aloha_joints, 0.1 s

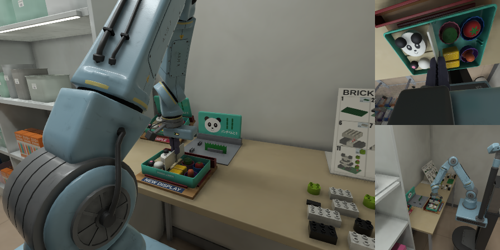R joints 8 32 31 125 -46 33 43, 464 113 89, 6 0 -100, 0 -100 0, 2. Torso joints 523. Base. Camera -58 -221 367, 84 46 -30, 47 -88 -3
[0.136, 0.556, 0.534, 2.176, -0.797, 0.582, 0.746, 0.03, 0.523, 0.000, 0.000, 0.000]

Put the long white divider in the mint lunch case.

[0.154, 0.581, 0.554, 2.152, -0.779, 0.628, 0.699, 0.00, 0.523, 0.000, 0.000, 0.000]
